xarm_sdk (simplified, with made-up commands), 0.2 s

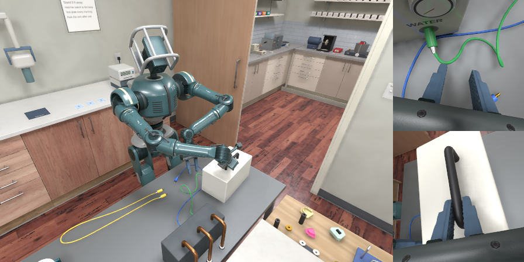R 562 33 186, -23 64 -73, 97 9 -23, 14. L 395 -51 79, 40 -16 -90, -32 -95 2, 34. Base. Camera 1022 -708 899, -58 62 -53, 72 69 2
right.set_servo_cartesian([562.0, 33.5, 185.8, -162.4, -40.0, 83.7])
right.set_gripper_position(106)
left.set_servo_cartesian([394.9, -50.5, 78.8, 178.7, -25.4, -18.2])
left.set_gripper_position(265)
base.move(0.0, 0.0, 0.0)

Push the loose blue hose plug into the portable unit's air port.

right.set_servo_cartesian([564.8, 32.4, 170.0, -161.8, -38.5, 82.7])
right.set_gripper_position(0)
left.set_servo_cartesian([376.7, -64.7, 77.3, 178.3, -26.1, -30.2])
base.move(-0.1, 0.0, 0.0)
